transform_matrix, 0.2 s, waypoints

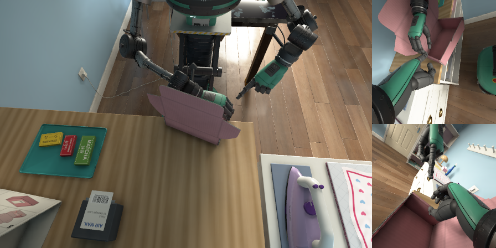R 459 115 912, 7 35 -93, 16 92 36, 20, tips 16 35 123, 22 73 125, 3 68 124, -12 67 121, -27 70 110. L 360 252 951, -10 10 -99, -64 76 14, 0, tips 32 -83 88, 26 -144 97, 6 -40 64, -10 -38 59, -21 -38 54. Base. Camera 861 28 1551, -47 -6 -88, -10 99 -2
right matrix: -0.984 0.164 0.073 0.459 0.180 0.918 0.355 0.115 -0.009 0.362 -0.932 0.912; gripper: 0.020; thumb: 0.016 0.035 0.123; index: 0.022 0.073 0.125; middle: 0.003 0.068 0.124; ring: -0.012 0.067 0.121; little: -0.027 0.070 0.110
left matrix: -0.766 -0.636 -0.098 0.360 -0.643 0.759 0.105 0.252 0.008 0.143 -0.990 0.951; gripper: 0.000; thumb: 0.032 -0.083 0.088; index: 0.026 -0.144 0.097; middle: 0.006 -0.040 0.064; ring: -0.010 -0.038 0.059; little: -0.021 -0.038 0.054
base: 0.000 0.000 0.000

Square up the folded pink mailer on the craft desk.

right matrix: -0.953 0.278 0.125 0.453 0.304 0.879 0.368 0.081 -0.007 0.389 -0.921 0.911; gripper: 0.028; thumb: 0.015 0.026 0.124; index: 0.021 0.069 0.125; middle: 0.004 0.068 0.125; ring: -0.012 0.068 0.121; little: -0.027 0.071 0.110
left matrix: -0.688 -0.723 -0.065 0.368 -0.726 0.686 0.050 0.224 0.009 0.081 -0.997 0.974; index: 0.027 -0.146 0.094; ring: -0.010 -0.037 0.059; little: -0.020 -0.038 0.054
